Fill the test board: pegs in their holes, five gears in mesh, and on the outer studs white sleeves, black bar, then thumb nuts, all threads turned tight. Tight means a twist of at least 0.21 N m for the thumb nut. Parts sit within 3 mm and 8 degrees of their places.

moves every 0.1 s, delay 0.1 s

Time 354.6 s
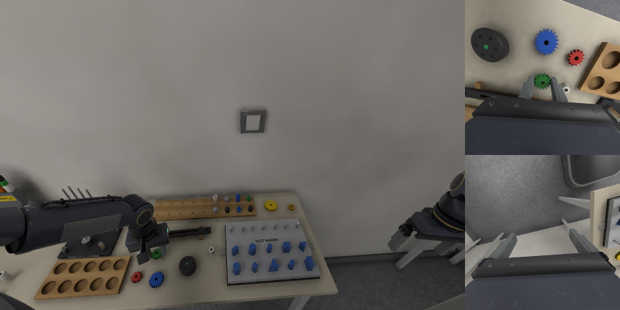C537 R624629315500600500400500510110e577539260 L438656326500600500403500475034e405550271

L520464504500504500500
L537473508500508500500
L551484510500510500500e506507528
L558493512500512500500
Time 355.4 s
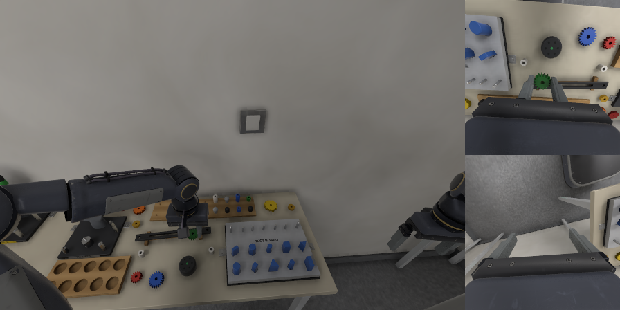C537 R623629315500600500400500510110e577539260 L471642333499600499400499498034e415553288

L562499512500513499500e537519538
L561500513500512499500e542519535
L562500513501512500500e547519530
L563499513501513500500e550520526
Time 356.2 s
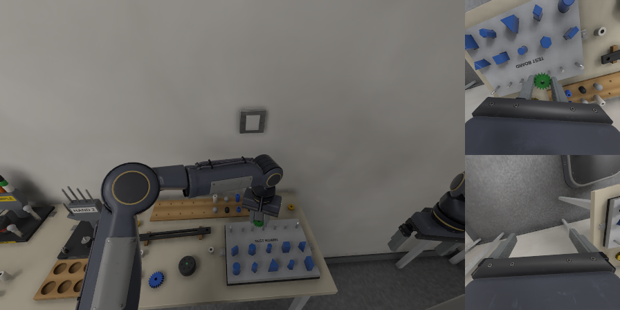C537 R623629315500600500400500510110e577539260 L528642345500600499407500537034e459572315

L527514505501506500500
L514515503
L504509501
hold
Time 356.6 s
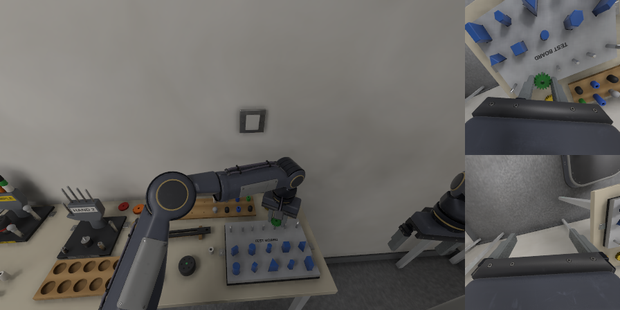C537 R623629315500600500400500510110e576539260 L538648348499600500410499543034e467577317

hold
hold
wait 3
L498499499
hold
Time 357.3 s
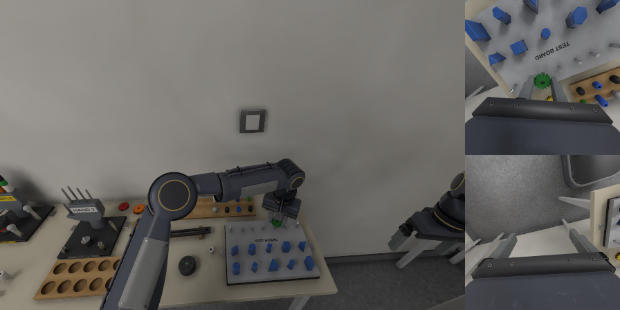C537 R623629315500600500400500510110e576539260 L538648348499600500410500543034e467577317

hold
hold
L499501499
L499503498
L499504498
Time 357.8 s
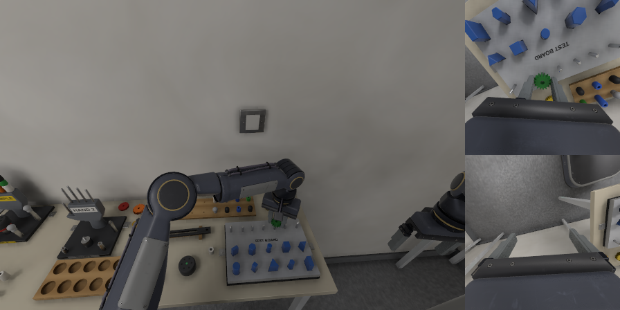C537 R623629315500600500400500510110e576539260 L538649348499600500410500543034e467578317

L499504499
L499505500
L499505499
L499505499
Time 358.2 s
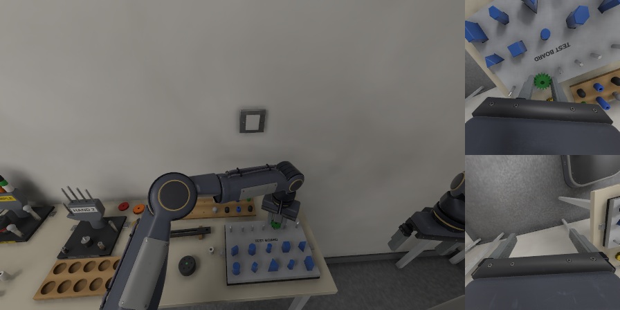C537 R623629315500600500400500510110e576539260 L538651348499600500410500543034e467578317

L499504499
L499504499
L499504499
L499505499
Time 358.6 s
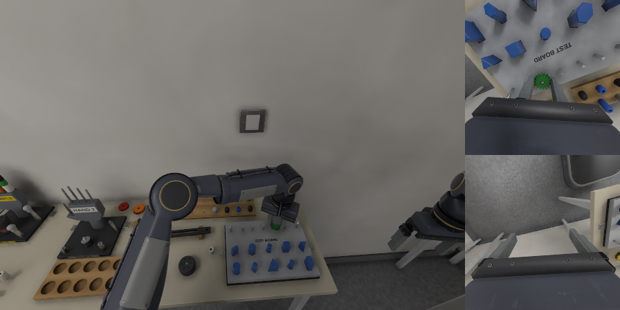C537 R623629315500600500400500510110e576539260 L538653348499600500410500543034e467579318

L499505499500501499500
L499505499
L499504499500500500500
L499503499500500500511
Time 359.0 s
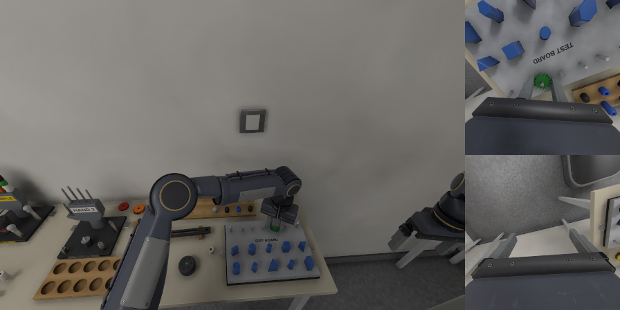C537 R623629315500600500400500510110e576539260 L538656348500600500410500544034e467580318

L500501499500500500500
L499500499
hold
hold
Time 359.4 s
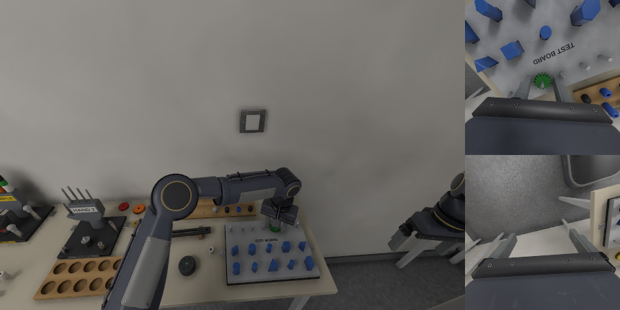C537 R623629315500600500400500510110e576539260 L537657348500600500410500543045e467580318

hold
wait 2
L500488499
L497476499
L487468501501499500500
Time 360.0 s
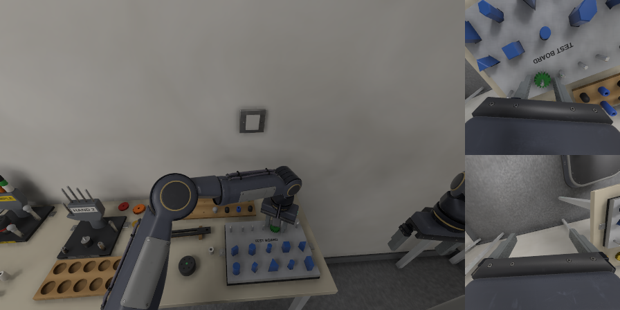C537 R623629315500600500400500510110e576539260 L538654348500600500410500543045e467579318

L475468504501498500500e477483496
L459476507501496500500e464484497
L447486509501495500500e456485496
L440495510501495500500e452487494
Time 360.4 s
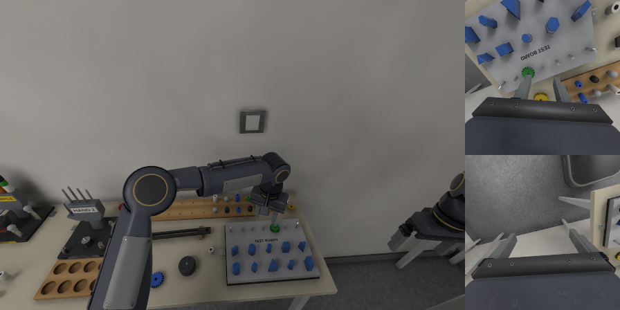C537 R623629315500600500400500510110e576539260 L525643350500600501408500540045e457572316

L439498511501495500508e453489492
L438499511501495500500e455491490
L439499511501495500500
L438499511501495500500
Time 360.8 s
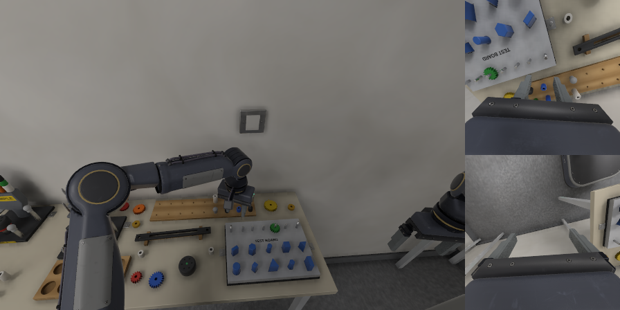C537 R623629315500600500400500510110e577539260 L496642356500600503405499532048e432566310

L439500511501495500500
L438500511501495500500e464497484
L440499511501495500500e467499484
L438499511501495500500e469499482
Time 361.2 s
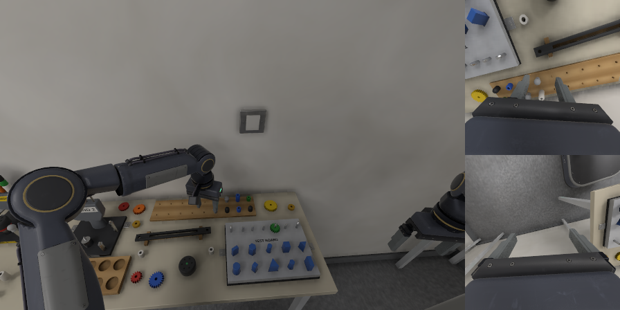C537 R623629315500600500400500510110e577539260 L470642361501600505403499525053e417564303

L438499510501495500504e473499482
L438499511501495500500e475500483
L440499511501495500500e478502486
L439500511502495500500e479504487
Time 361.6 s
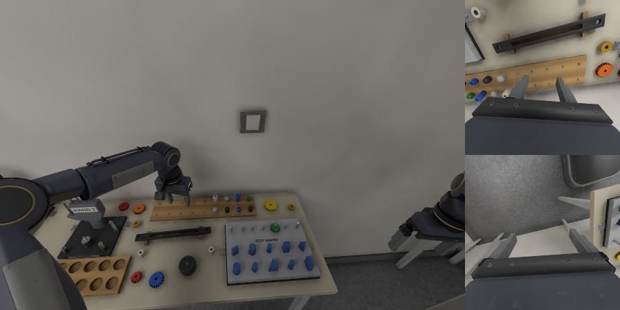C537 R623629315500600500400500510110e577539260 L444642365501600506402500518057e406564296

L437499511502495500500e480505488
L440500511501495500500e483507492
L442501511501495500500e485509495
L447507510501495500500e486512498
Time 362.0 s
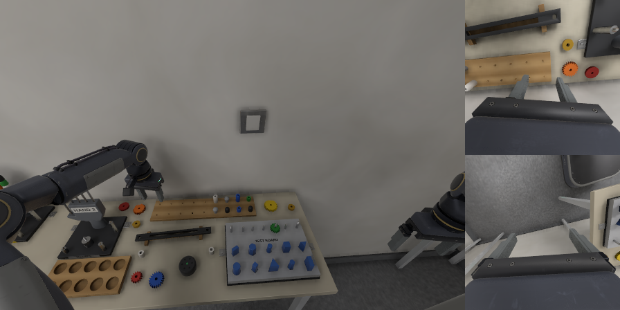C537 R624629315500600500400500510110e577539260 L418642371501600508401500510057e398567292

L453513508501496500500e487514500
L469522505501498500500
L482528502
L494526500501499501500
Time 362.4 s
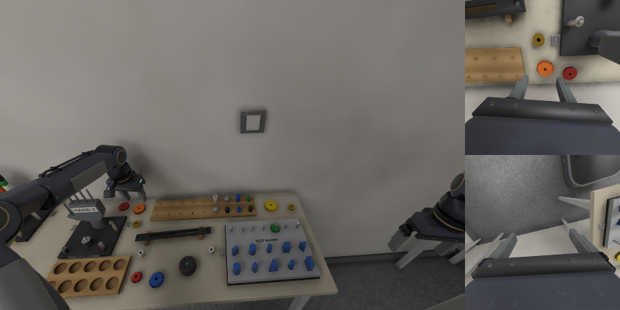C537 R624629315500600500400500510110e577539260 L404651373501600509400500507057e394573293

L498520499
L500511499500500500500
hold
L501499500
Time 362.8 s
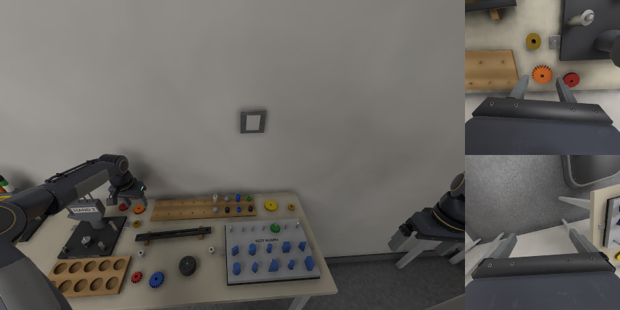C537 R624629315500600500400500510110e577539260 L403657373500600509400500506057e393575294

hold
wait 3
L501499499
hold
hold
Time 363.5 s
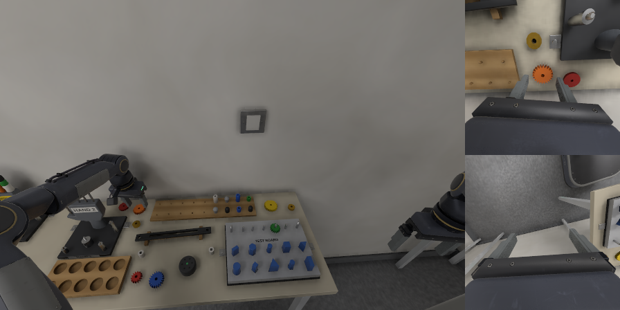C537 R624629315500600500400500510110e577539260 L404657373500600509400500506057e393575294

hold
L499506499500498500500
L499512499500497500500
L500515499
L500513499500500500460
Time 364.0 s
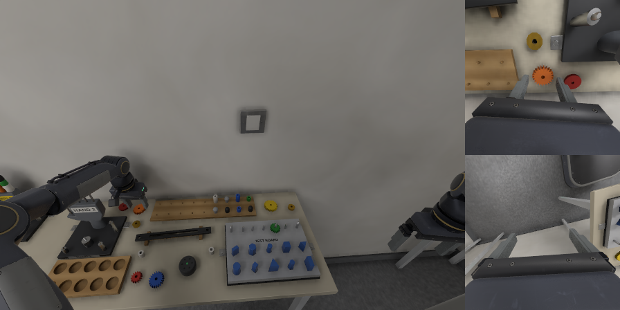C537 R624629315500600500400500510110e577539260 L403660373500600509400500504057e393576295

L500508499500500500460
L500502499500500500460
L500499499500500500460
L500496499500500500490
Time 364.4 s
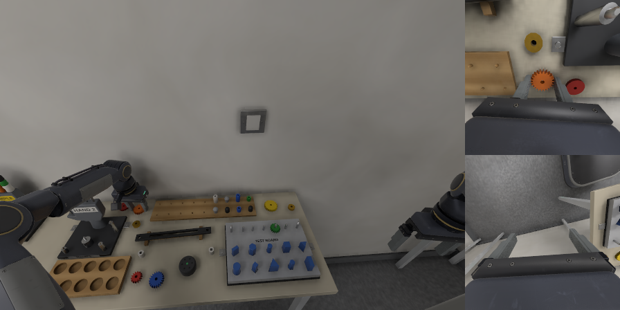C537 R624629315500600500400500510110e577539260 L403663373500600509400500504046e393577295

L500486499500500500490
L500475500501500500490
L501464499e502489492
L506458498500501500500
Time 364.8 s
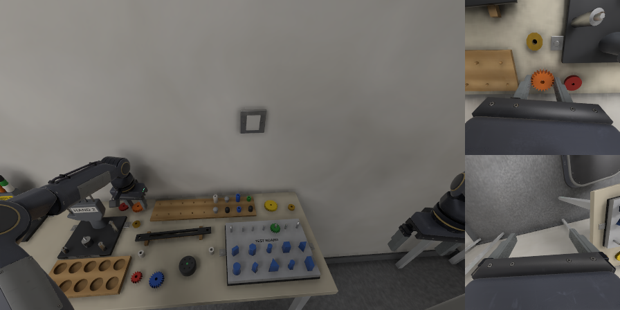C537 R624629315500600500400500510110e577539260 L403658373500600509400500504046e394575294

L521463495499504500500
L539472493499508500500
L553484490499512500500
L560493489500513500500
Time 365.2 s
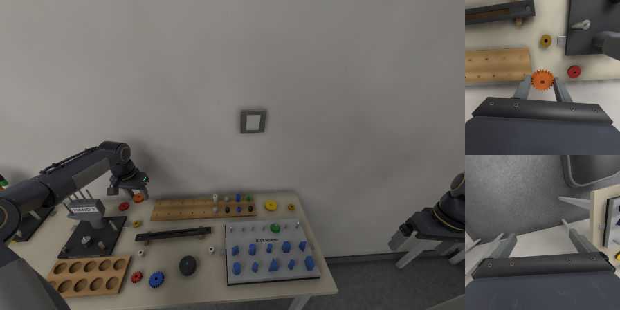C537 R624628315500600500400500510110e577539260 L415642371501600508401500512046e399567292

L563498488500513500500e513495508
L564500488499514500500
L564500488499514499500
L564499488500514499500
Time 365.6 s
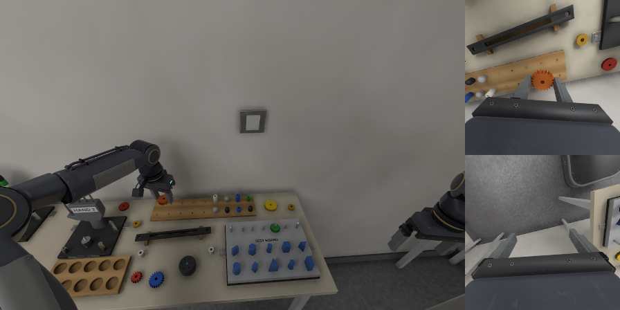C537 R624629315500600500400500510110e577539260 L442642367502600507405499532046e406565296

L563499488500513500500
L563499488500513500500e524504520
L565500488500514499500e526507522
L564500489500514499500e530507522
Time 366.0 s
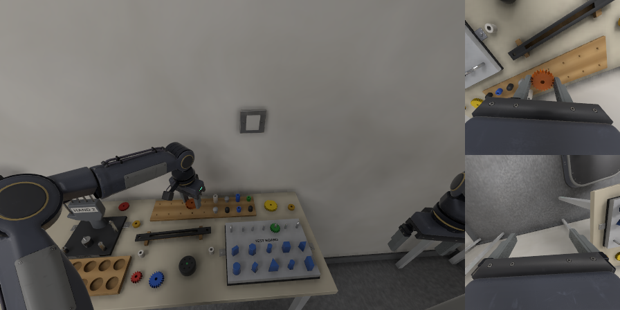C537 R623629315500600500400500510110e577539260 L469641362503600506413500550046e416566304

L563499489500514499500e534506520
L564499488500514500500e537507519
L563499488501513500500e540509518
L564499488501514499500
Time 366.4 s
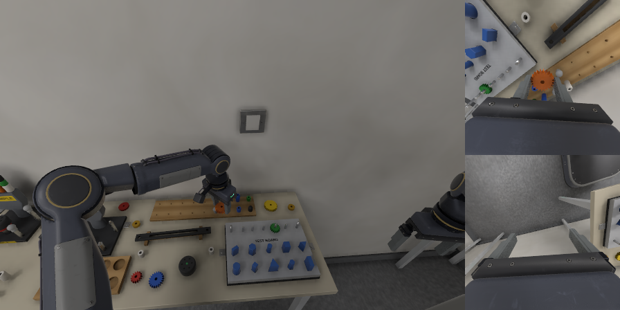C537 R623629315500600500400500510110e577539260 L497642357505600505426500567046e432569312

L563499488500514499500
L563499488500514499500
L562500488501513499500
L559501489501512499500e549516506
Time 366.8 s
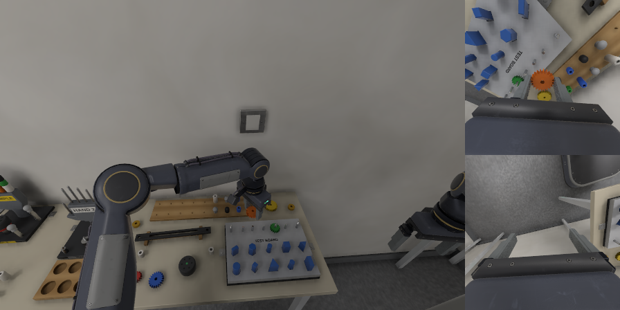C537 R623629315500600500400500510110e577539260 L521641353506600504439500579046e448572316

L553506489501512499500e546519505
L543511491500510499500
L528514494500506499500
L514514497501503500500
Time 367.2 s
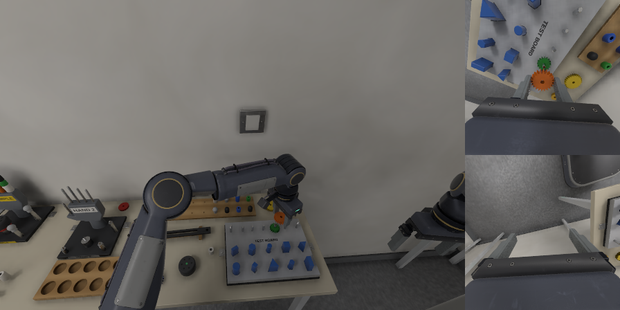C537 R623629315500600500400500510110e576539260 L545645349508600503454501589046e469581318

L504509499
L501503499
hold
hold
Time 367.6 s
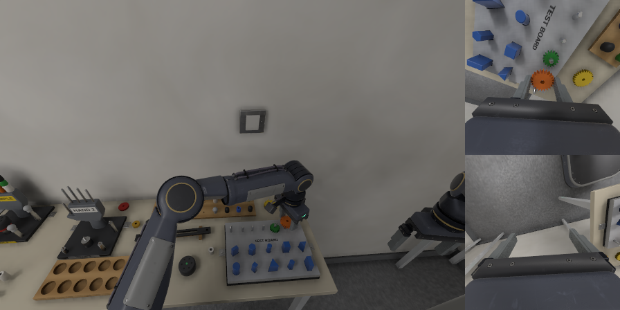C537 R623629315500600500400500510110e576539260 L548649349507600504456500590046e471582318

hold
hold
L498498499
hold
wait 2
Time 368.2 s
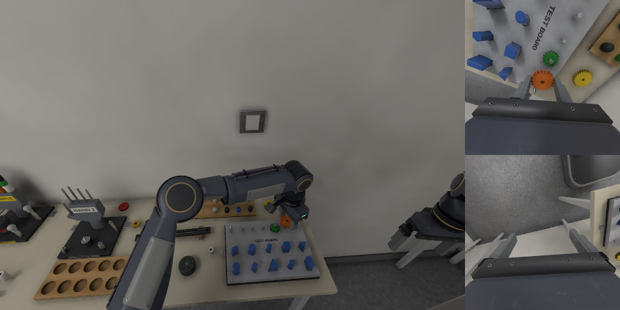C537 R623629315500600500400500510110e576539260 L548648349508600504456500590046e470582318

L499501499
L499503498500501500500
L498504498
L499504499
L499504499
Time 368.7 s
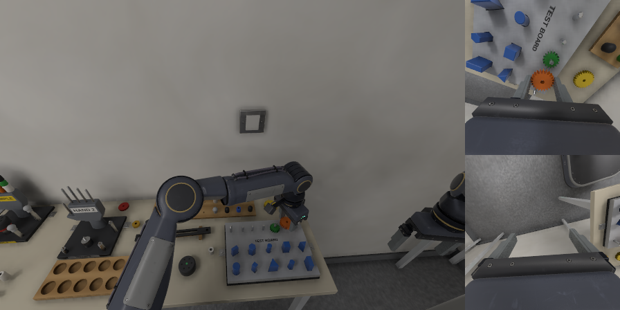C537 R623629315500600500400500510110e576539260 L547650348507600504456500590046e470582318

L499505499
L499505499
L499505499
L499504499
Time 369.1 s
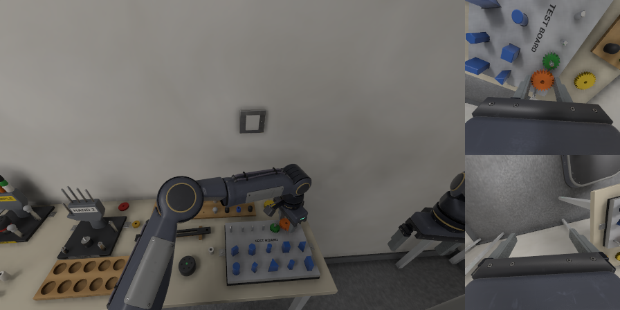C537 R623629315500600500400500510110e576539260 L547652349508600504456500590046e470583319

L499504499
L499505499
L499505499
L499505499
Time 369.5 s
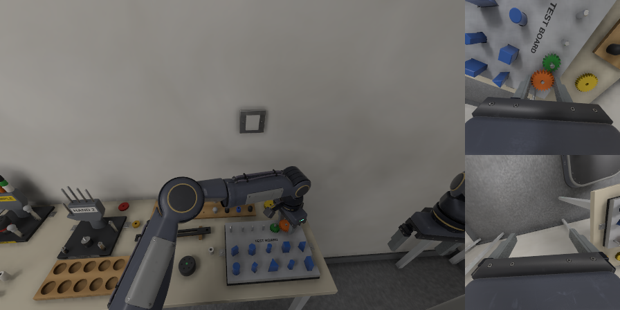C537 R623629315500600500400500510110e576539260 L547655349507600504456500590046e470584319

L499505499
L499503499500500499511
L499501499
L499499499500500500500
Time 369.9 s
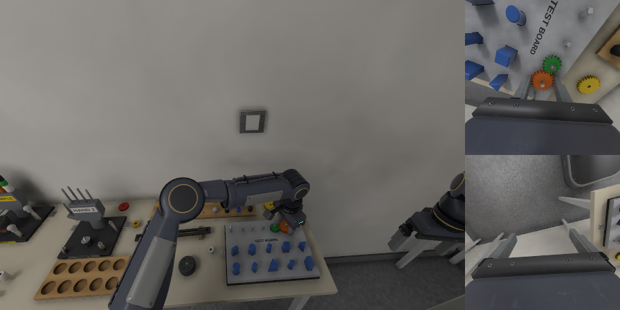C537 R623629315500600500400500510110e576539260 L547657349508600504456500590046e470585319

hold
hold
hold
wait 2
R490500506 L499488499
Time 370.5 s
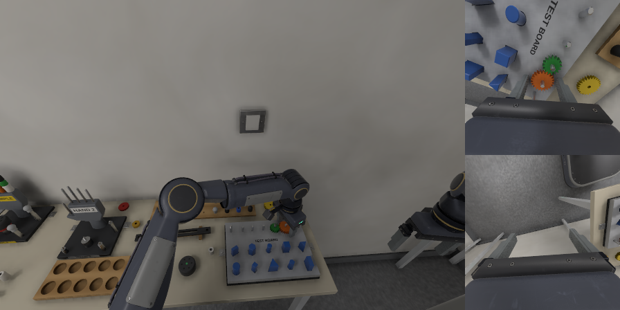C537 R623629315500600500400500510110e576539260 L547657349508600504456500590057e470585320

R480502514500500500492 L497476498
R468504522 L488467496500496500500e488485496
R458506530500500500487 L476466492499492500500
R452506534 L460472488498487500500
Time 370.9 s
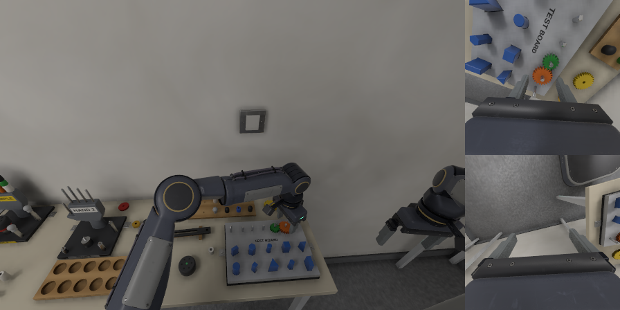C537 R613630323500600500400500510110e576540262 L544646348508600504453500588057e464578318

R452506535500499500481 L449482485498484500500
R451507536 L441489483498482501500
R451507535501499500484 L440492482498481501500e448477484
R452507534 L440493482498481501500
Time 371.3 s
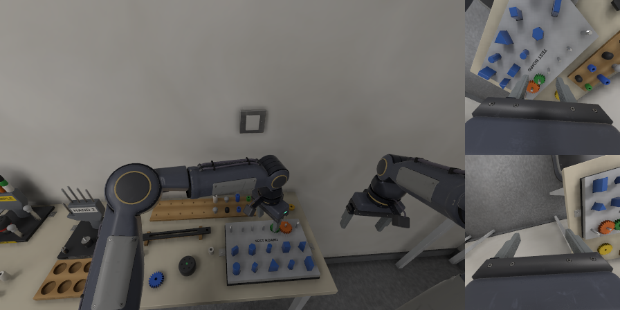C537 R593634338500600499400500509086e576541271 L523639341506600503434502575057e443566312

R451507535500499500495 L438493482498480501500
R451507536 L438493482498480501500
R452506535501500500494 L439493482498481501500e456481463
R452506535501499500500 L439493481498481501500e459482459
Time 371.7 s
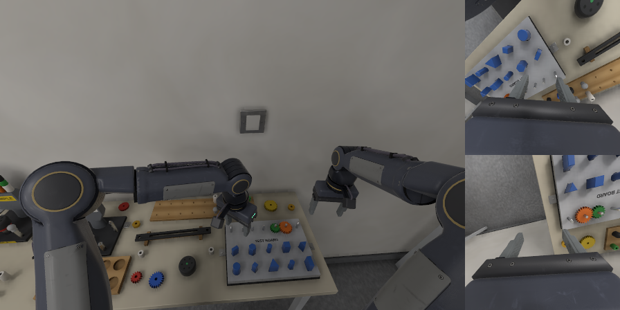C537 R572637353500600499400500508075e571543285 L497636334505600503415503552057e423557298

R452507535501499500495 L439493481498480501500e465482454
R453508534 L440493483498480501500
R454510534500499500495 L439493482498480501500
R460514529 L439493482499481501500
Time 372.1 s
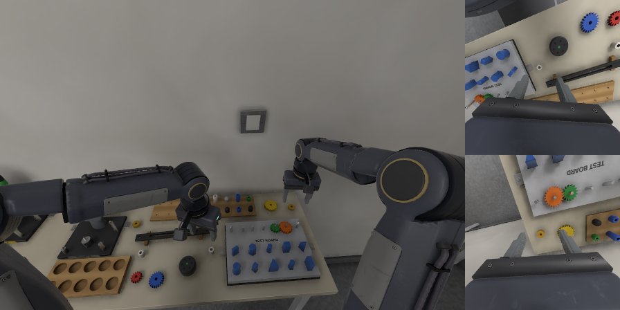C537 R552640369501600500400501507065e562549301 L471634327503600501403503525057e411548275

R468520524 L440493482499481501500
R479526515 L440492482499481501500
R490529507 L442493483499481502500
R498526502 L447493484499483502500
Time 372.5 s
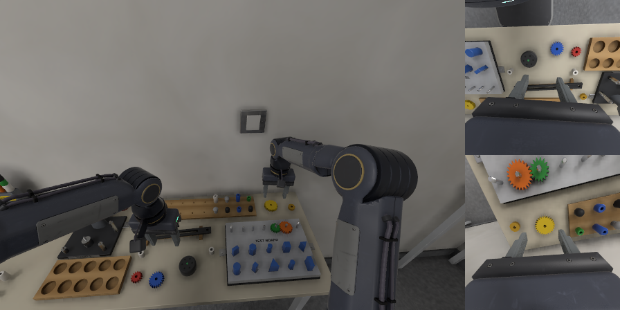C537 R541648377501600499400501506065e557554310 L449631320502600501400502501057e412543256

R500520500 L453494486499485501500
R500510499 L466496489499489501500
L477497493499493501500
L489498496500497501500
